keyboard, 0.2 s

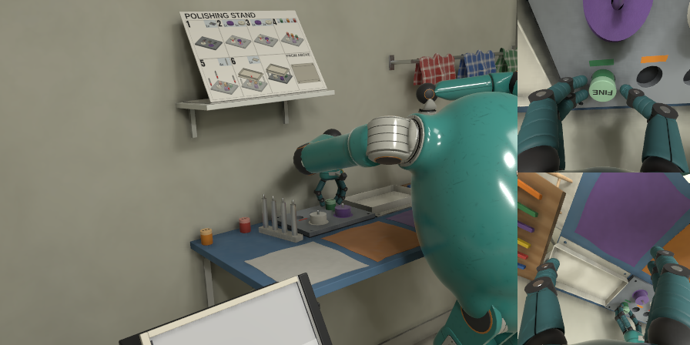R 561 377 1726, 0 100 -1, -39 -1 -92, 126, tips 0 -75 146, 12 74 147, -12 74 147. L 224 510 1781, -5 99 13, -91 0 -42, 46, tips 0 32 146, 12 -31 147, -12 -30 147. Base. Camera 558, -2 21 98, 100 7 0

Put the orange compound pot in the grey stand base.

L> z7
